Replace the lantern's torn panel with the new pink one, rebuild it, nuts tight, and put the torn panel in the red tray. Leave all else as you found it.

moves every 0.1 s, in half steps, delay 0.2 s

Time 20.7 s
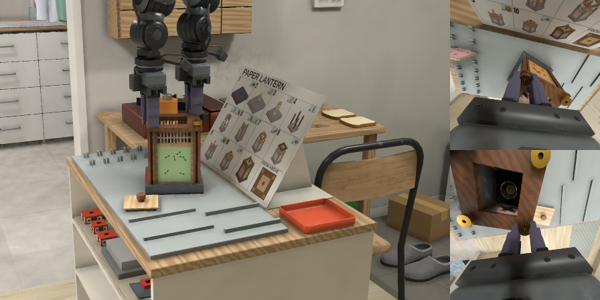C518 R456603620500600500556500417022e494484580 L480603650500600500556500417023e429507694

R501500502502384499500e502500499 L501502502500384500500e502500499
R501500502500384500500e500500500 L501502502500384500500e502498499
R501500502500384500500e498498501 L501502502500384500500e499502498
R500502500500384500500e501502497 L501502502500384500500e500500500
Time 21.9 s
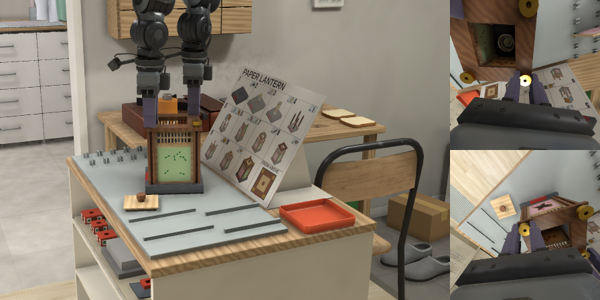C518 R456603620500600500488500599022e492479583 L480603650500600500488500599022e428509694

hold
hold
hold
R500498500500504500500 L500500500500506500500
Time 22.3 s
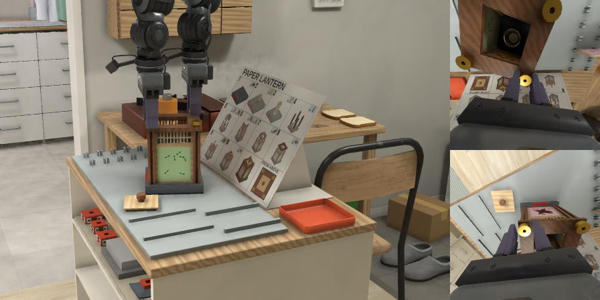C518 R456603620500600500475500597034e492479584 L480603650500600500475500597034e427509694

R500500500500530500500 L500500500500530500500
R498500501500562500500e518540469 L500500500500560500500
R498500501500590500500e524558454 L500500500500590500500e513474503
R502500499500608500500 L500498500500608500500
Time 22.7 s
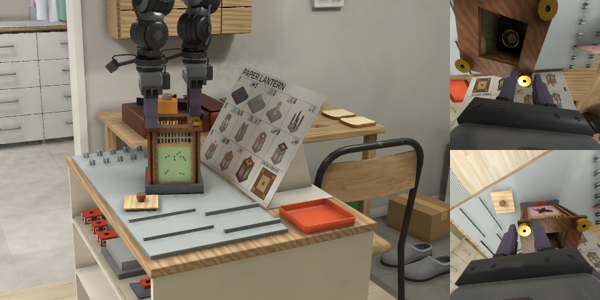C518 R456603620500600500491500600034e494483581 L480603650500600500491500600034e428508694

R502500499499614498500 L500498500500614500500
R500500500499616498500 L500500500500616500500e515468499
R500500500502616499500 L500500500500618500500
R500500500502616499500 L500500500500616500500
